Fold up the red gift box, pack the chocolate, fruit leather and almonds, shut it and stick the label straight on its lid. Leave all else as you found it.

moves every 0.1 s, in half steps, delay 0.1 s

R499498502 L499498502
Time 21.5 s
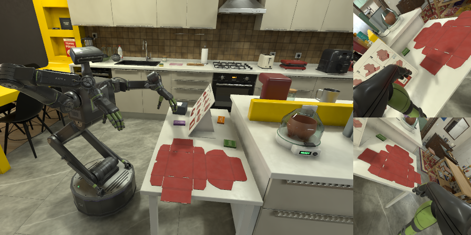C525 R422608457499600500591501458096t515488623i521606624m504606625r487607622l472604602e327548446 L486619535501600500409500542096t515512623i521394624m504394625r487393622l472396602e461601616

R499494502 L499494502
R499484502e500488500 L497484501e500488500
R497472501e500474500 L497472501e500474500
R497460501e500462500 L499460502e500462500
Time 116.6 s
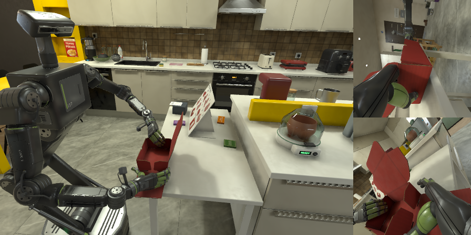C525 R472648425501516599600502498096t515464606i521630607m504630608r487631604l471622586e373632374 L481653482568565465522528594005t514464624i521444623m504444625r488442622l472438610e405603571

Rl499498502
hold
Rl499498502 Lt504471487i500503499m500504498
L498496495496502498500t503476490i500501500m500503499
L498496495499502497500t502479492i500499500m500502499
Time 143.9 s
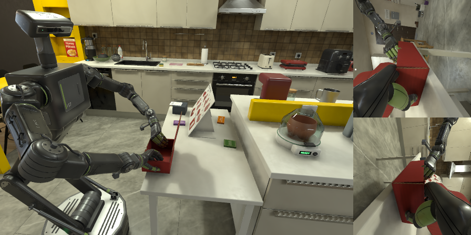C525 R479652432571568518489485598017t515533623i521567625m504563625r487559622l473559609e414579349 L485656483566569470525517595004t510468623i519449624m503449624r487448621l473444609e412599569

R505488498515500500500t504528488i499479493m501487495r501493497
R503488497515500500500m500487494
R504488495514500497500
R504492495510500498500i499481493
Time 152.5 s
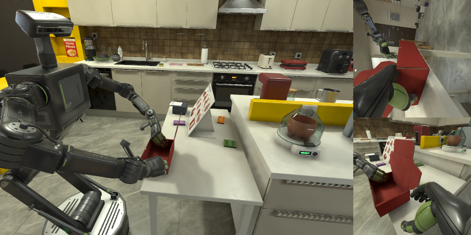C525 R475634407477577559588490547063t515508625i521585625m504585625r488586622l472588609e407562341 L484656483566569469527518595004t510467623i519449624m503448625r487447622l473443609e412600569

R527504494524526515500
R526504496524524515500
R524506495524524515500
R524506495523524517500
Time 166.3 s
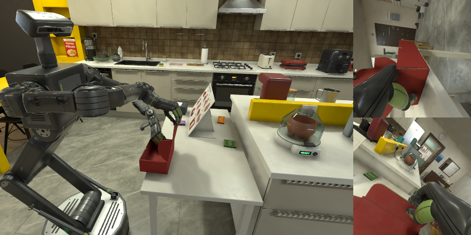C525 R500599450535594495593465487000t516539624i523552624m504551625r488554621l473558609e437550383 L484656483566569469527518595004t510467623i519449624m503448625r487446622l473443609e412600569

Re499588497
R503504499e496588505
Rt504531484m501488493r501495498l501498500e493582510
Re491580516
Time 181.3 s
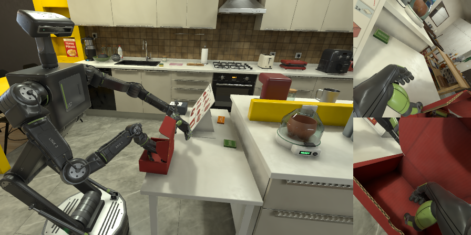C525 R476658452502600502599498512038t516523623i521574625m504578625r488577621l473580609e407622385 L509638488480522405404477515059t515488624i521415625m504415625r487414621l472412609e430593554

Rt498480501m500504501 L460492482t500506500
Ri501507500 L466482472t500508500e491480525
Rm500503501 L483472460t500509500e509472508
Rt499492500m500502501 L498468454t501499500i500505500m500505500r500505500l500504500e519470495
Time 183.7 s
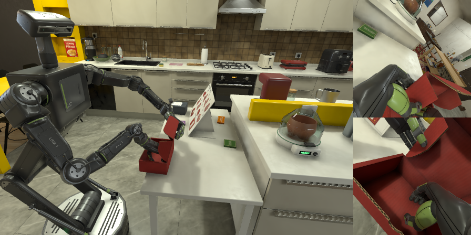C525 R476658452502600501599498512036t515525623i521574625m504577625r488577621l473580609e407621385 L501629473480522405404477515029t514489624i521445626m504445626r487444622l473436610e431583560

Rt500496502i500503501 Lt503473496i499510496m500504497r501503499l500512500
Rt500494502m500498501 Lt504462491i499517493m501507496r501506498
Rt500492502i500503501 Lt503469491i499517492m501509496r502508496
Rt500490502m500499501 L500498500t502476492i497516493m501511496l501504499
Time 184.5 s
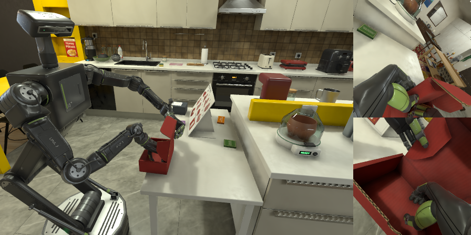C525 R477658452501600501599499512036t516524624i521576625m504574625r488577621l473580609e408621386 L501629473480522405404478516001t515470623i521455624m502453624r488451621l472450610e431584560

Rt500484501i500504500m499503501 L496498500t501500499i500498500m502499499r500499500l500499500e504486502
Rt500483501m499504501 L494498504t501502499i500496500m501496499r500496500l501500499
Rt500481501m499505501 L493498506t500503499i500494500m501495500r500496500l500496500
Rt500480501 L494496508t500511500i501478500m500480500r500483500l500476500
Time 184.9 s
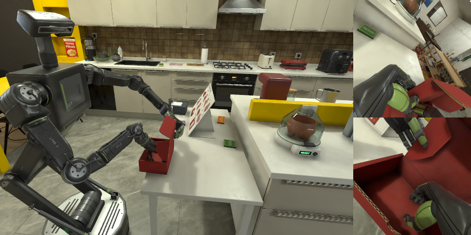C525 R477658452501600502599499512038t516523623i521578625m504574625r488577621l473580609e408621386 L501629474479522405404478516010t514474623i521450624m504448624r488447621l472447610e431582561

Rt499479501m500505501 L494496508t501510501i500480501m501481500r499482501l501476499
Rt499478501m500506501 L497496507t501513501i500482501m500486500r500483500l501485498
Rt499480500 L497498507501500503500t501515501i500487501m500488501r500488500l501489499
Ri500501501m500505501 L498498510t501513500r500492500l500494500
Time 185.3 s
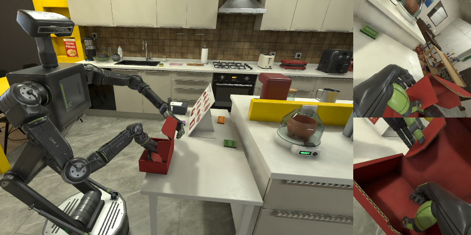C525 R477658452500600501599499512048t516515624i521579625m504577625r488577621l473580609e408621386 L500628476480522405404477515043t515487624i521428625m505429625r488427622l473425609e430581562

Rt499486500i500500501 L498498514t501509499
Rt499491501 L499498517t500502500
Rt499495500 L499498517t499497501i500497500m499497500r500497500l499498500
Rt499499500 L505498539t499493501
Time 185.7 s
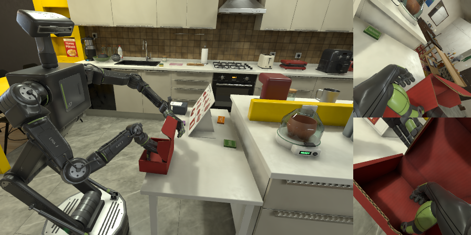C525 R476658452501600502599499512060t515504625i521579626m504579625r488577621l473580609e407621386 L499628480479522405404476515060t515497624i521421626m504421625r487421622l473419609e429580564

Rt499503500i500499500 L510498572
Rt499505500 L513498584t500495500
Rt499507500i500498500m501501501 L510498572t500495500
Rt500509500 L507498544i499502500m500501500
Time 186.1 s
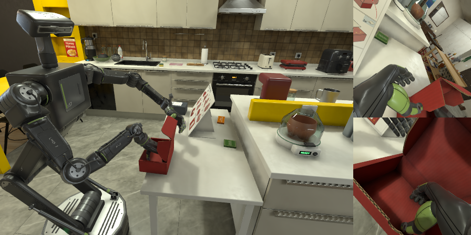C525 R476658452501600501599499512060t515505624i521580626m504579625r488577621l473580609e407621386 L501628496480522405404476515055t515490625i521420626m504420625r487419622l472417609e426578568

Rt500512500i500497500 Lt500499500i499500500m501500500
Rt500514500i500496500m501500501 Lt500499500
Rt500516500m500499501 Lt500499500i500499500
Rt500518500i500495500 L501500498
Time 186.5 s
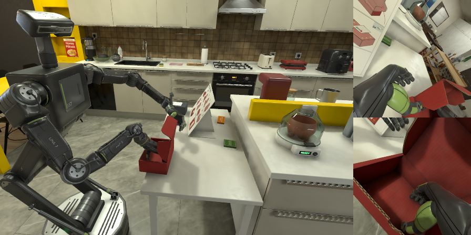C525 R476658452501600501599499512058t515507625i521580626m504580625r488577621l473580609e407621385 L501628498479522405404476515053t515488625i521420626m505420625r487419622l472417609e426578568

Rt500519499i500494500m500497501 Lm499500500
Rt500518498
Rt500516498i500495499m501496501 L503502499
Rt501514498
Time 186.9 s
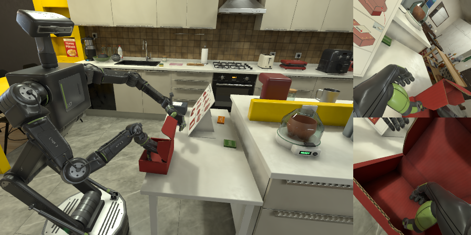C525 R476658452501600501599499512048t514516624i521577626m504580626r488577621l473580609e408621386 L501628498479522405404477515053t515487625i521420626m504420625r487419622l472417609e425578568

Rm501496501
Rt501509499i500502500m500495501
Rt501506500i500503501
R490530493t500503501m500495501 L498498499502500496500t500505500i500495500m500495500r500495500l500495500
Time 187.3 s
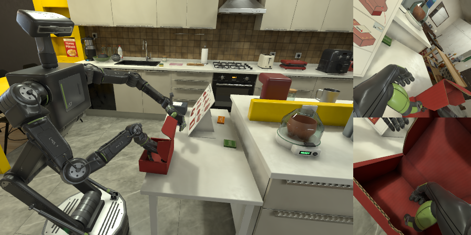C525 R476658452502600501599498512038t515524623i521575625m504579625r488577621l473580609e407621385 L502628498479522405404476515053t515487625i521420626m504420625r487419622l472417609e426579568

R488526493t500500501i500502500 L489494506508500491500
R487522494t500498501 L477490514515500485500
R487514494498502505500t500496501i500502500m500494500 L468486519520498478500
R487508499498506504500t500494501 L460484522524500475500
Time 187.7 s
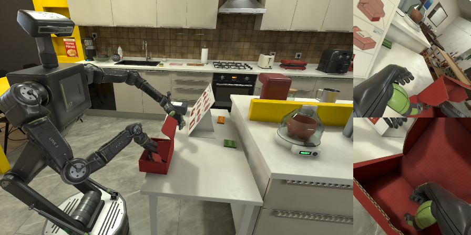C525 R476658451502600501599498512037t515526624i521577625m504579626r488577621l473580609e407621385 L499627500482531407402483513062t515492625i521415626m504415625r487414622l472412609e423577572

R493506512500516504500t500492501 L457484523527500473500
R501504527500526504500t500491501 L457484523527500473500
R506502535499532502500t501492501i500499500m500499500 L457484523525500474500
R513502536500530500500t502494500m500501500 L460486522525500474500t500505500i500494500m500494500r500495500l500495499
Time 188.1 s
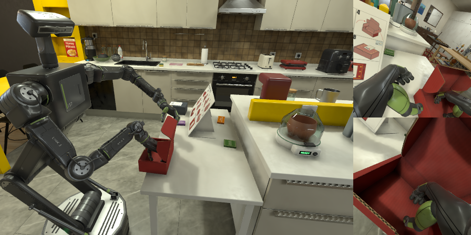C525 R477658456500600500600500495043t514517625i521577625m504573625r488577621l473580609e409623394 L489625506492554416401503511062t515492625i521415626m504415625r487414622l472412609e410569583

R523500523500520500500m500502500 L466488518528498475500
R534500508i500501500m500503500 L471490511531498479500i500496500r500496500
R540500498t500501500i500502500m500503500e525480513 L475492507532496481500
R543500492t499503500i500503501m500504501 L476494505532496481500
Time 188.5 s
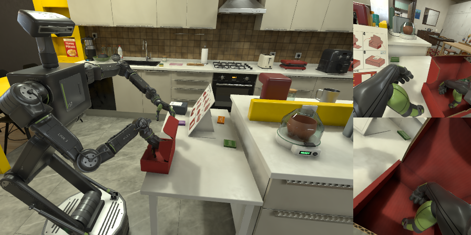C525 R483658459500600500599500486047t516513625i521576625m504575625r488577621l473580609e413620401 L483624510504571430402517511072t515497625i521409626m504409625r487409622l472407608e404561587

R543500492500498500500 L477494507533496479500
R543500492500496500500 L476496509533496479500e496458498
R543502492500496500500i501503500m500503500 L476496509532496481500e490472502
R534498493 L477500507529496484500e489488504
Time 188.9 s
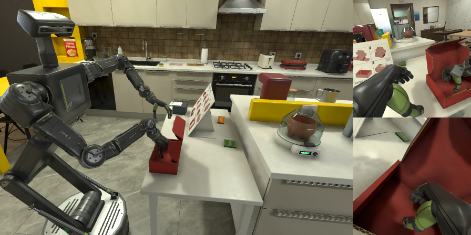C525 R492658458500600500599500488045t515516625i521576626m504576626r488578621l473580609e416617403 L480624512517583447405527513072t515497625i521409626m504409625r487409622l472407608e403553587

R504484495500498500500 L486498503517498490500e491496505
R479464497i500502500 L494498499508500497500e494502504
R466436492500494500500i500499500m500499500 L496496498
R463420484500488500500
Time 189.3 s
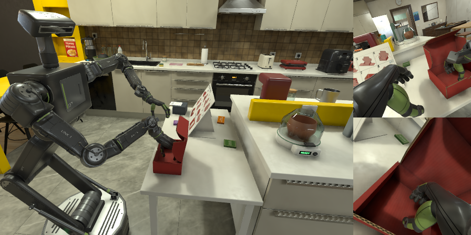C525 R492653458500600500599500490048t515516625i522579626m504579626r488577621l473580609e418616402 L478624513522587457406531515072t515497625i521409626m504409625r487409622l472407608e402552587

R464424482502478501500
R469440482502470501500
R474452484500470500500
R481464488500476500500
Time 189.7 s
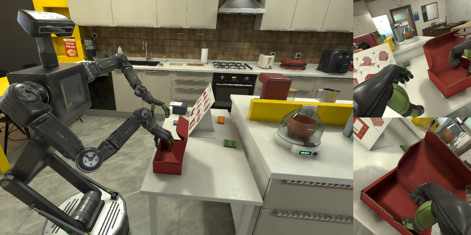C525 R485638454500600500600500507047t515516625i522578626m504578626r488577621l473580609e418615393 L477624513522587457406531515072t515497625i521409626m504409625r487409622l472407608e401552587

R490480493
hold
R498498499
hold
hold
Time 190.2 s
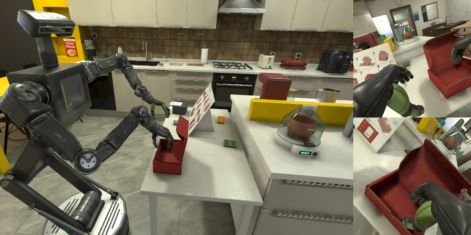C525 R483635453500600500599500515047t515516625i522578626m504578626r488577621l473580609e418613390 L478624513522587457406531515072t515497625i521409626m504409625r487409622l472407608e401552588

hold
R496496498 L496496498
R495496498 L495496498
hold
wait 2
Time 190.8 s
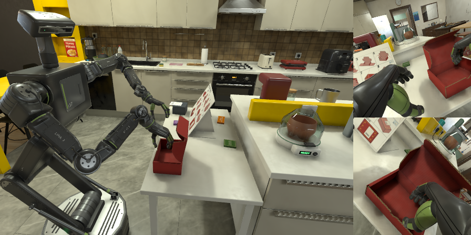C525 R483635453500600500599500515047t515516625i522578626m504578626r488578621l473580609e418614390 L477624513522587457406531515072t515497625i521409626m504409625r487409622l472407608e401552588

R478494480t500505500i499494500m500494500r500496500l500495500e493500477 L521494492510500502500t500510500i500491500m500490500r500490500l500492496
R456492461 L547494483520500504500
R438492442t500505500i500495500m500495500r500496500l500496500 L570492474528500506500i500493500
R426492430t500504499m500499499r500497500l499498500 L583494471534500506500l499496498
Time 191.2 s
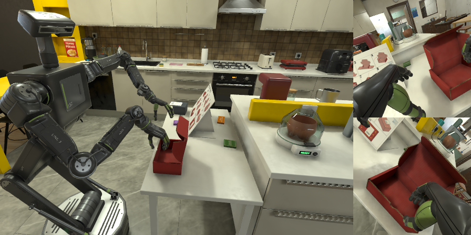C525 R477634448500600500599500515037t515520625i521572626m504572626r488574621l473575609e415614385 L484623512520592465405527517091t515506625i521400626m504400626r487400622l473403606e408547583

R420488428t501510498i500495499m500497499 L590490469538500508500
R421488426t500501500i500499500m500499500l500499500 L589490471538498508500
R441488415499502502500i500501500 L589492471536498507500
R464488402 L587494470536498507500
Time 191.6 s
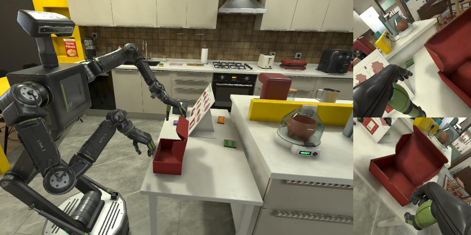C525 R460632429500600500599500515031t515525624i521570625m504571625r488572621l473574609e400616365 L506622506513599494404514523093t515507625i521399626m504399625r487399622l473402606e432532556

R476486396e441462411 L589494467536500507500e559506390
R477486394t500499500 L587494466536500507500e552536407
R477486394500502500500 L573496473531500505500e540548428
R476484396 L554496482523500503500e528544445
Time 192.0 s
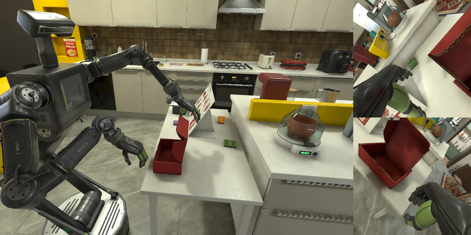C525 R456629409500600500599500514033t515523624i521571625m504571625r488572621l473574609e390609351 L523622501508598517403503525093t515507625i521399626m504399625r487399622l473402606e441534539

R475484397 L527496492513500501500e515528470
R476486400
R480486415
R485488435 L498498504500500500500
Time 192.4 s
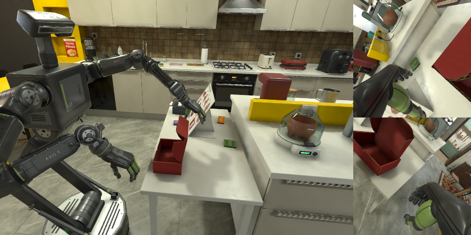C525 R451627387500600500599500514033t515523624i521571625m504571625r488572621l473574609e372593335 L528621499506596525403500525093t515507625i521399626m504399625r487399622l473402606e445540532

R492494464500502500500
L499500502
hold
hold
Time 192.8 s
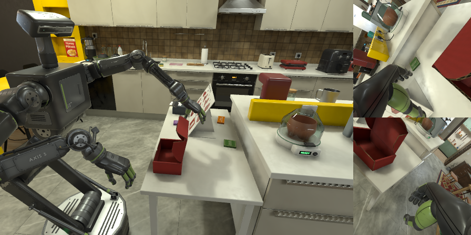C525 R450626380500600501599500513033t515523624i521571625m504571625r488572621l473574609e366583330 L528621500506596526403499525093t515507625i521399626m504399625r487399622l473402606e445541532

hold
hold
R498496504 L497498503
R498496505 L498498505
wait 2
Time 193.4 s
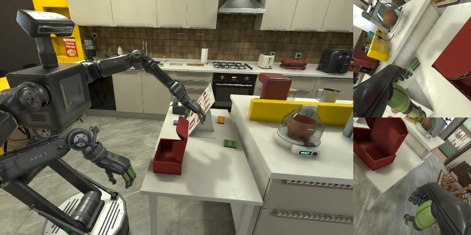C525 R450626381500600500599500513033t515523624i521571625m504571625r488572621l473574609e366583330 L528621500506596526403499525093t515507625i521399626m504399625r487399622l473402606e445541532

hold
L497498503
L496498505 B500500499
L496498509500498500500 B500501498
L494498513 B501501496
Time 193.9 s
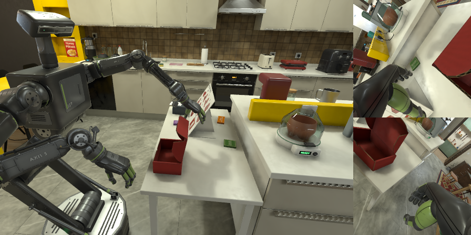C525 R450626381500600500599500513033t515523624i521571625m504571625r488572621l473574609e366583330 L528621500506596526403499525093t515507625i521399626m504399625r487399622l473402606e445540532

L494498515500498500500 B501501494
L493498516500496500500 B502501493
L490498518500496500500 B502501492
L489498521500496500500 B502502491
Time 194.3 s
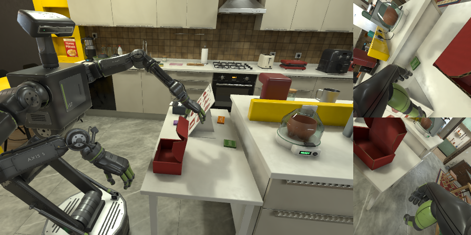C525 R449626380500600500599500511033t515523624i521571625m504571625r488572621l473574609e364583330 L528621500506596526403499525093t515507625i521399626m504399625r487399622l473402606e446540533

L487498525500496500500 B502502489
L485498529500496500500 B502502488
L487498529498494499500 B502502487
L485498530500494500500 B503503486
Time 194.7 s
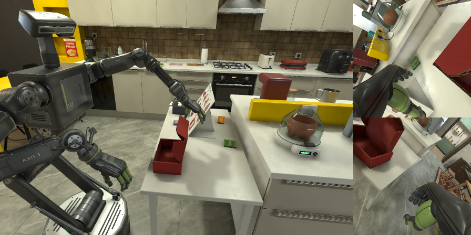C525 R447626377500600500600500508033t515523624i521571625m504571625r488572621l473574609e361583331 L528621501506596526403499525093t515507625i521399626m504399625r487399622l473402606e448538535

L483498534500494500500 B503503484
L483498538500494500500e491488520 B503503483
L481498540500492500500 B504503482
L479496539500492500500 B504503482
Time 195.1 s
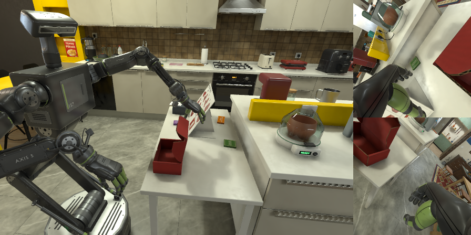C525 R445626374500600500600500503033t515523624i521571625m504571625r488572621l473574609e356583332 L528621501506597525403500525093t515507625i521399626m504399625r487399622l473402606e450536537

L480498541500492500500 B504503481
L481498544500492500500 B504504480
L478498545500492500500 B504504478
L477500547500492500500 B504504478
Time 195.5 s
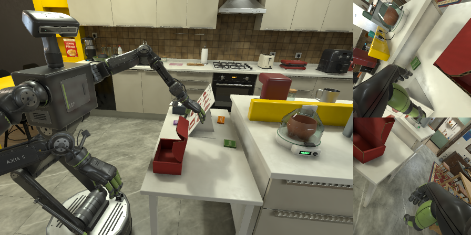C525 R441626370500600501600500496033t515523624i521571625m504571625r488572621l473574609e349583334 L528621500506597525403500525093t515507625i521399626m504399625r487399622l473402606e455534540

L477500549500490500500 B505504477
L477498549500490500500 B505504477
L477498549499490502500 B505504476
L476498551501490503500 B505504476
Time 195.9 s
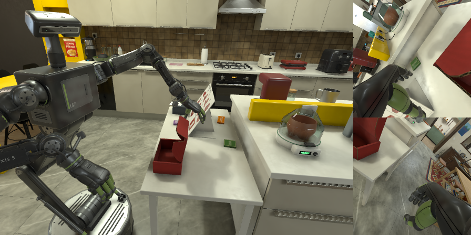C525 R437626366500600500599500490033t515523624i521571625m504571625r488572621l473574609e344583336 L528622500506597525403500525093t515507625i521399626m504399625r487399622l473402606e458533542

L475496552500490500500 B505504476
L475498552500492500500 B504505476
L473498552500490500500 B505505475
L473498552500490500500 B505504475
